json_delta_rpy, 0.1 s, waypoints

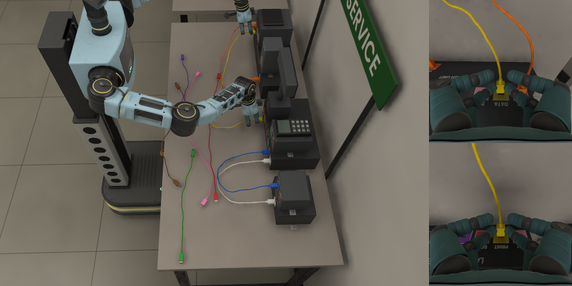R 613 -96 41, 25 1 -97, 0 100 1, 17, tips 19 -17 109, 19 17 109, -19 14 130, -19 -13 130. L 612 354 135, 23 -1 -97, 0 100 -1, 17, tips 19 17 109, 19 -16 109, -19 -13 130, -19 14 129. Base. Camera 415 -981 1270, 2 53 -85, 100 -3 1

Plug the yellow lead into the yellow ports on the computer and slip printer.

{"right": {"position": {"x": 4.3, "y": -0.2, "z": 0.3}, "rotation": {"roll": -0.4, "pitch": -0.3, "yaw": -0.1}, "thumb": {"thumb_x": 0.0, "thumb_y": -0.1, "thumb_z": 0.1}, "index": {"index_x": 0.0, "index_y": 0.0, "index_z": 0.1}, "middle": {"middle_x": 0.0, "middle_y": -13.9, "middle_z": -5.9}, "ring": {"ring_x": 0.0, "ring_y": 13.6, "ring_z": -5.9}}, "left": {"position": {"x": 4.3, "y": -0.1, "z": 0.0}, "rotation": {"roll": 0.0, "pitch": -0.1, "yaw": 0.2}, "grip": 0.16, "thumb": {"thumb_x": 0.0, "thumb_y": 0.1, "thumb_z": 0.1}, "index": {"index_x": 0.0, "index_y": 0.0, "index_z": 0.1}, "middle": {"middle_x": 0.0, "middle_y": 13.7, "middle_z": -5.9}, "ring": {"ring_x": 0.0, "ring_y": -13.6, "ring_z": -5.9}}, "base": {"forward": 0.2, "left": -0.3, "turn_left": 0.0}}
